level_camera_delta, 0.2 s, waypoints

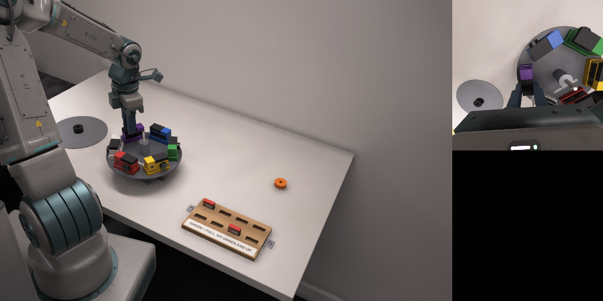R -219 649 928, 0 100 1, 54 1 -84, 23. Camera 759, 5 61 79, 100 -8 0

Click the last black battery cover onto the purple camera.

R500509500500500500491
